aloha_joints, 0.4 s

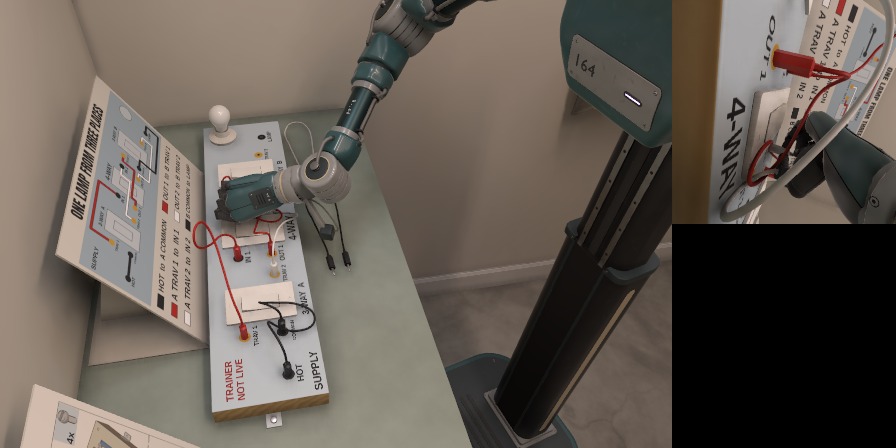R joints 13 51 -56 93 -33 -64 40, 493 -378 58, 26 -83 -49, 95 30 0, 0, tips 18 36 105, 19 55 108, 6 43 67, -9 40 59, -21 39 54. Torso joints 899. Base. Camera 609 394 787, -28 -63 -72, -92 39 1
[0.223, 0.884, -0.971, 1.627, -0.580, -1.115, 0.690, 0.00, 0.018, 0.036, 0.105, 0.019, 0.055, 0.108, 0.006, 0.043, 0.067, -0.009, 0.040, 0.059, -0.021, 0.039, 0.054, 0.899, 0.000, 0.000, 0.000]

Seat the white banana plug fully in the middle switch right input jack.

[0.224, 0.887, -0.970, 1.635, -0.575, -1.118, 0.683, 0.00, 0.021, 0.055, 0.094, 0.024, 0.036, 0.094, 0.006, 0.043, 0.064, -0.009, 0.041, 0.057, -0.021, 0.040, 0.052, 0.899, 0.000, 0.000, 0.000]
